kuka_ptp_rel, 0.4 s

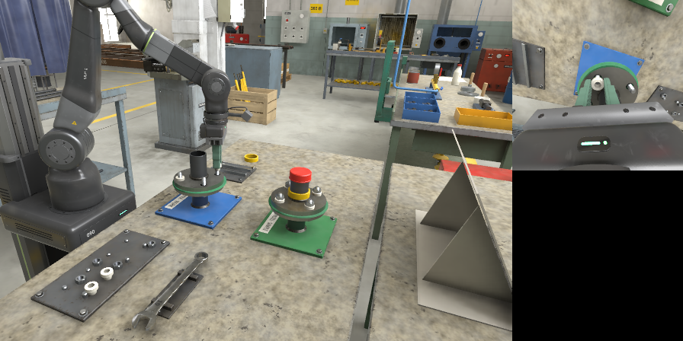R joints -32 25 96 0 59 10, 453 166 139, 0 0 -100, 37 -93 0, 23. Torso joints 461. Base. Camera 910 -653 523, -35 85 -40, 92 39 3

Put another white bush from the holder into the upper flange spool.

PTP_REL {A1 -0.07, A2 2.28, A3 1.48, A4 0.00, A5 -3.74, A6 0.08}
GRIP(0.0)
